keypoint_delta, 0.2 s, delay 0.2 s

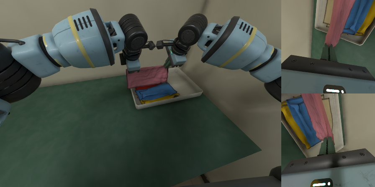R 139 254 468, -14 86 49, -21 -51 84, 2. L -50 254 418, -13 87 48, 22 49 -84, 2. Base. Head -5 45. Camera 448, 0 71 71, 100 0 0

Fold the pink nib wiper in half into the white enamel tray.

R520510543494485526496487516 L520512544492485525494486516 B500500500
